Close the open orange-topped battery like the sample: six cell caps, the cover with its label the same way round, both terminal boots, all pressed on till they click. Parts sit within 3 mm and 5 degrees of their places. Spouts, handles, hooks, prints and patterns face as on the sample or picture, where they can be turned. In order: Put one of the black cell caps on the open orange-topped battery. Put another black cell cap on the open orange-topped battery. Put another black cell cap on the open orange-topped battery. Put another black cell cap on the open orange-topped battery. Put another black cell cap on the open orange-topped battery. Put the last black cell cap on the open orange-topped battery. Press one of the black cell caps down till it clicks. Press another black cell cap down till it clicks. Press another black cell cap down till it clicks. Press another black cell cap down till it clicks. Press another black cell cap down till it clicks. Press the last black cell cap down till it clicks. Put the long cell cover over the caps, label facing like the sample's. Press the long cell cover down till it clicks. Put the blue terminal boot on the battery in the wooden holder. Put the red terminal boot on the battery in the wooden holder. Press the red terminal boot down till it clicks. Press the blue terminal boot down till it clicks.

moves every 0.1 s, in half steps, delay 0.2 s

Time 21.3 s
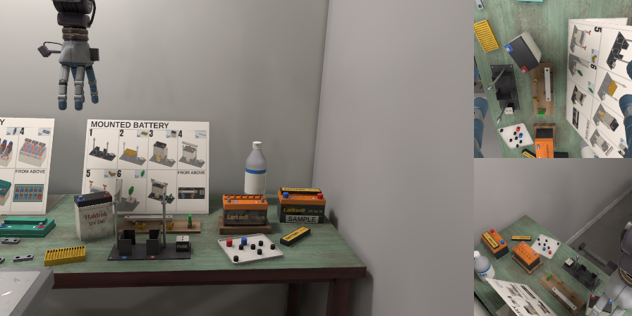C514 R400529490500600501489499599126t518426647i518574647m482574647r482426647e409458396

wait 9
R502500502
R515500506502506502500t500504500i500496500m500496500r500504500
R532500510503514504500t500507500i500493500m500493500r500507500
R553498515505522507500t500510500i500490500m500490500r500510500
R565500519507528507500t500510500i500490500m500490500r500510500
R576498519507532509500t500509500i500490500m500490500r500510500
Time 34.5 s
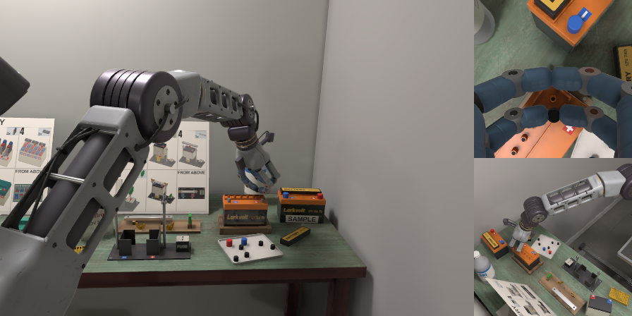C514 R522585497533589532569500427000t518493631i518506631m482513630r482488630e464518390

R507520507
R503516504
R500510500
R500510500t500501499
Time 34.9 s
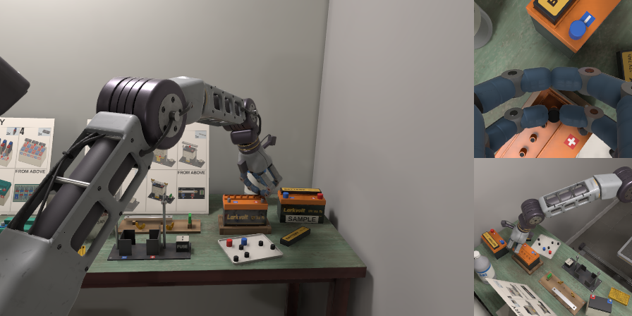C514 R524589499533589532569500428000t518493631i518505631m482513630r482488630e465521392

R500510500
R500508500i500498498
R500510500
hold
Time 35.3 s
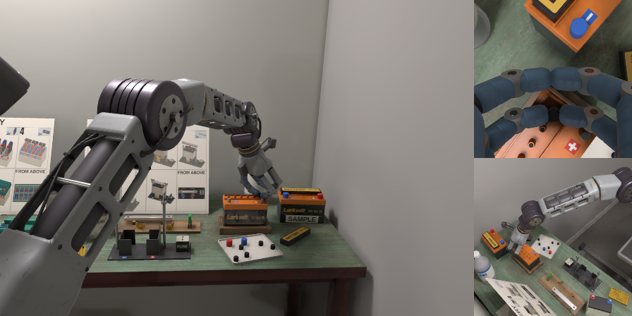C514 R524590499534589532569500428000t518492630i518505630m482512630r482488630e465522393

hold
hold
R500504500
R500502500t500500499i500500499m500498500r500501499
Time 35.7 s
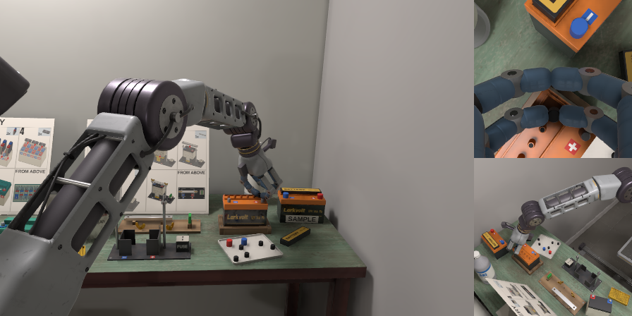C514 R524590499533589532569500428000t518493630i518506630m482512629r482488630e465522393

Rt500495500i500505500m500501500r500499500
R500500500t500491501i500510501m500503501r500496501
Rt500491501i500510501m500504501r500496501
R500498498t500495500m500504501r500496501
R499488482498506500500m500504501r500496501
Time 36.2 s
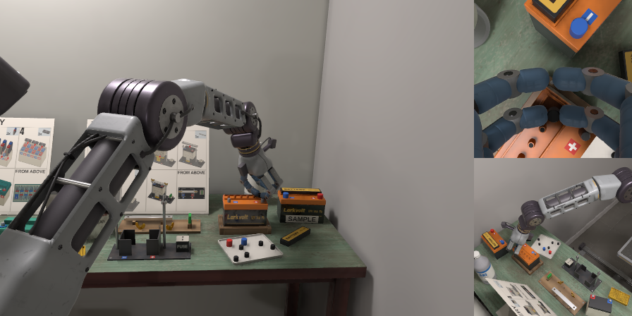C514 R524590499533589532569500428005t518488630i518510630m482513630r482487630e465522393

R500476458498514500500m500505501r500496501
R501476427498520500500t500501500
R503490409500522500500m500501500r500501499
R502514403498524502500m500499500
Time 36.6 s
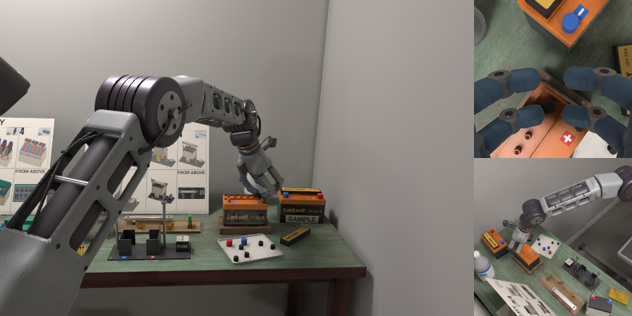C514 R524588495535589530566500425017t518483630i518516631m482516630r482482631e464519390

R501536407498528502500
R501562421498528502500r500501500
R501572437498524500500
R502572457498518500500
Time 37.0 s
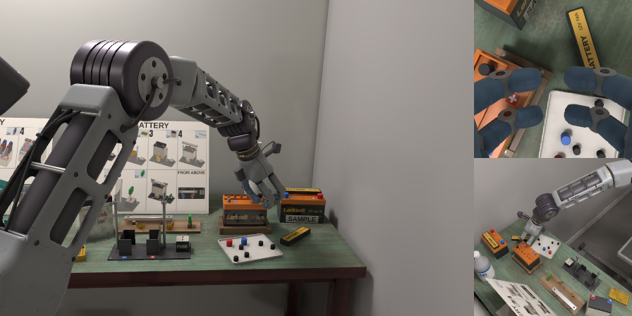C514 R524590476538589524552500415016t518484630i518517631m482517631r482483630e462508379

R500558472498512500500
R500532486
R499510496500502500500
hold
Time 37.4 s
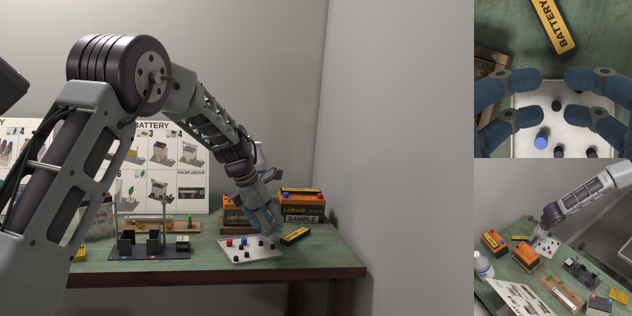C514 R524604466541590518540500408016t518484630i518517631m482517631r482484630e462507378

hold
R502514502
R505528503
R505534503
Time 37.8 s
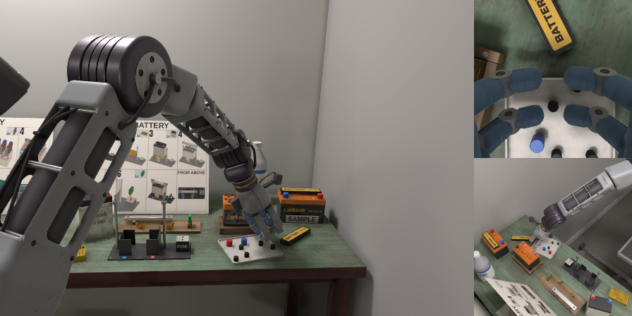C514 R524605466541590517539500408016t518484630i518517631m482517631r482484630e462507378

R502528502
R500518500
hold
hold
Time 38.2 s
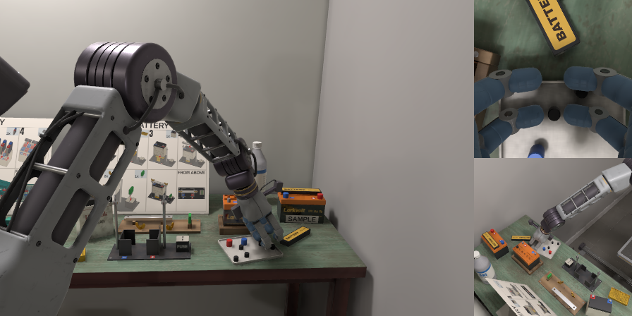C514 R525611466541590517539500408016t518484630i518517631m482517631r482484630e463509380

R500502500t500501500i500498500m500499501r500501501
R500500500t500504500i500495500m500496501r500504501
Ri500495500m500495500
R500496502t500504500i500495500m500495500r500505500
R499472504500502500500t500503500i500495500m500495500r500505500
R497442508500506500500t500503500i500495500m500500499r500500499
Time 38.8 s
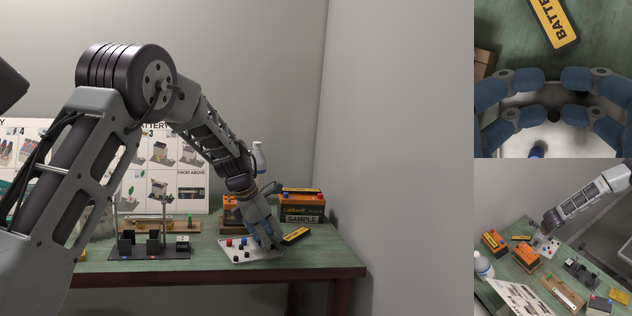C514 R525611466541590517539500408010t518487630i518513631m482514631r482487631e463509381

R496412517500508500500t500503500i500495500m500500499r500500499
R494402529500510498500t500504500i500495500
R487406552500510498500t500504500
R480424574500508498500t500504500
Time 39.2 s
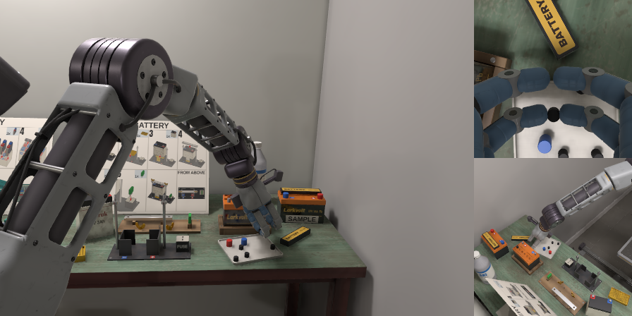C514 R524601468541590516536500407001t518491631i518508631m482513631r482487631e462507379

R477456592t500500499i500497498m500497499r500503499
R474482599502502498500t500500498i500496497m500496498r500504498
R479506588502504498500t500501498i500495497m500495498r500505498
R484512567
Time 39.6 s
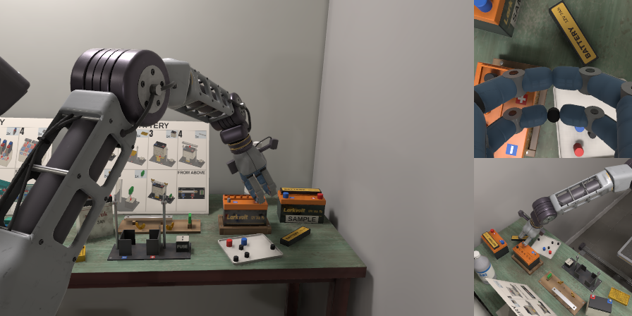C514 R521585481543589514531500405000t518493631i518506632m482513631r482487631e460513386

R491512538
hold
hold
R502500498500502500500
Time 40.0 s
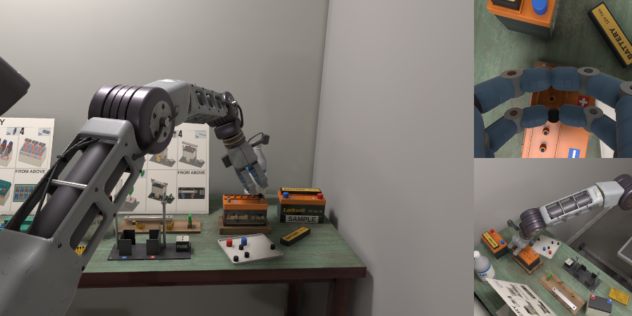C514 R518587495544589513529500404000t518492630i518505631m482512630r482488630e460525398

hold
hold
hold
R508502503
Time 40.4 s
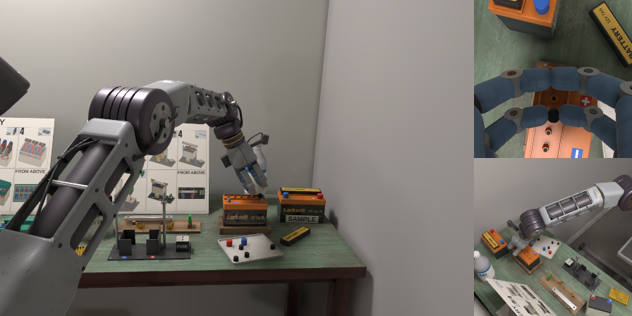C514 R518587495544589513528500404000t518492630i518505631m482512630r482488630e460525398

R517506504i500497498
R519508503
R510508503
R505508503t500501499
R502510502
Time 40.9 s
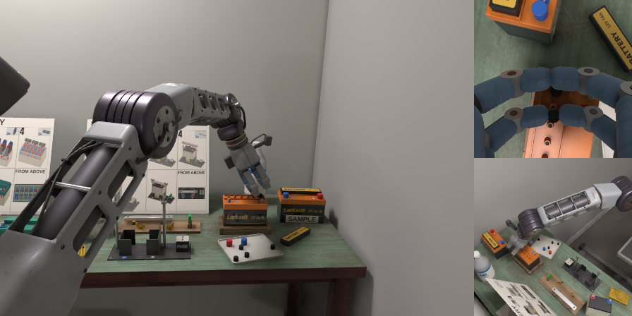C514 R520588496544589513528500404000t518492630i518505631m482512630r482488630e461527399

R500510500
R500512500
hold
hold
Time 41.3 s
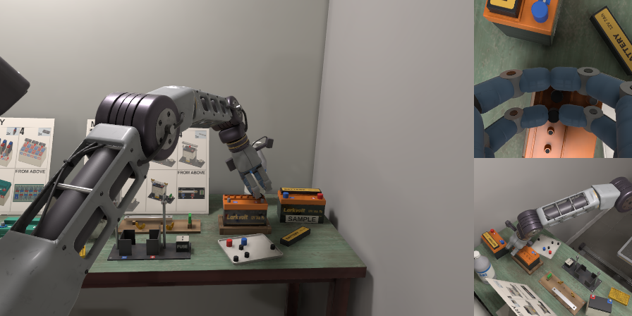C514 R521590496544589513528500404000t518492630i518505630m482512630r482488630e462528399

hold
hold
Ri500498498
hold
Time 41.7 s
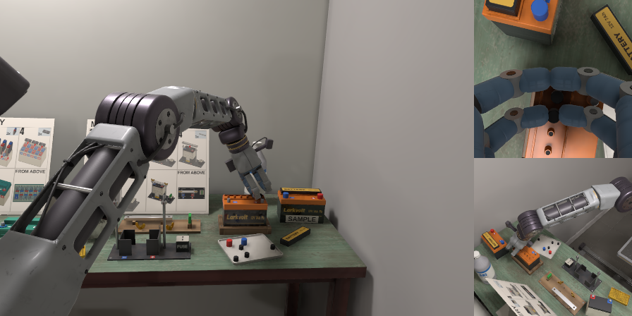C514 R521590496544589513528500404000t518492630i518505630m482512630r482488630e461528399

hold
R500502500t500500499i500499499m500497499r500503499
Rt500496500i500504500m500500499r500500499
R500500500t500492500i500510500m500503500r500497500
Rt500492501i500512500m500504500r500496500
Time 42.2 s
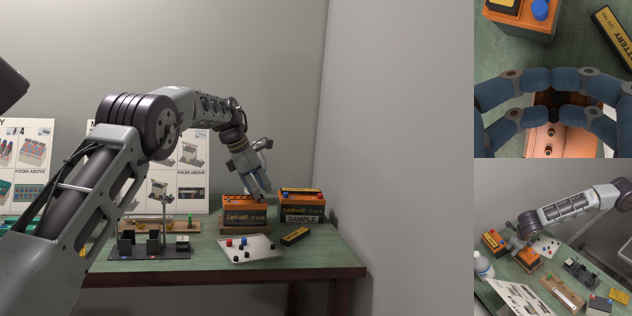C514 R521590496544589513528500404000t518492630i518505630m482512630r482488630e461528399

Ri500509501m500504501r500496501
R502498498
R507486481500496500500
R512474460500494500500t500501500i500499500
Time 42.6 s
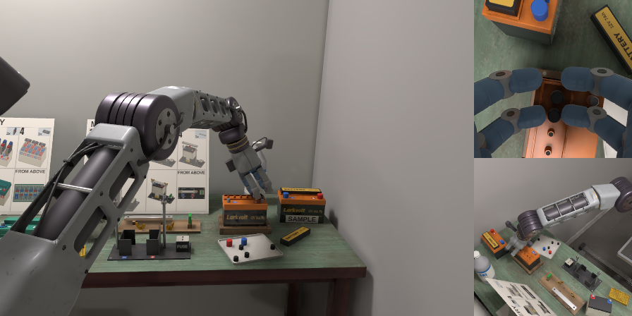C514 R521590496544589513528500404016t518484630i518516630m482515630r482485630e461528399

R520478430500494502500t500501500i500499500m500499500
R527498409500494502500m500499500r500506497
R529524397498492502500r500516494
R527546407498490502500
